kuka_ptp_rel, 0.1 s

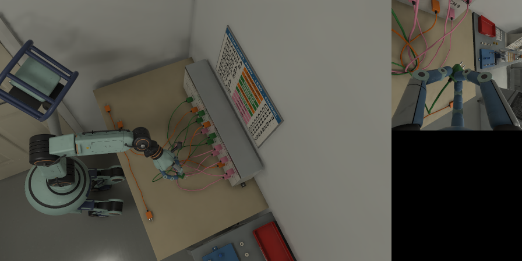R joints -8 -11 95 -38 50 117, 543 -54 180, 60 -38 -71, -17 -92 35, 12, tips 0 -19 145, 2 2 138, -16 13 146. Torso joints 5. Base. Camera 496 -347 1478, 9 35 -93, 100 -4 8

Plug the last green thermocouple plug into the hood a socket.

PTP_REL {A1 -2.79, A2 -0.95, A3 0.45, A4 0.31, A5 -0.20, A6 -1.62}
GRIP(0.0)
